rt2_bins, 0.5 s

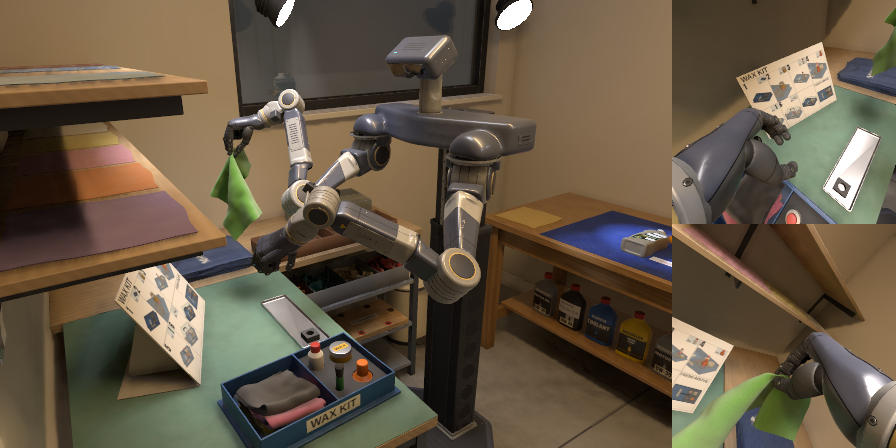R 472 -399 1282, 38 -22 -90, 78 -45 44, 0, tips 14 35 125, 19 49 125, 6 48 126, -10 43 56, -22 42 51. L 547 54 1092, -23 -37 -90, -85 52 0, 34, tips 15 -22 124, 24 -71 125, 6 -71 125, -9 -40 66, -21 -39 60. Base. Camera 955 988 1576, -49 -80 -35, -85 53 -3

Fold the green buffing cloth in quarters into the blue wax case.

0 146 141 136 120 108 171 255 128 128 128 128 128 128 128 128 128 128 128 128 128 128 128 127 109 128 92 151 129 164 128 128 128 128 128 128 128 128 128 128 128 128 128 128 128 128 128 128
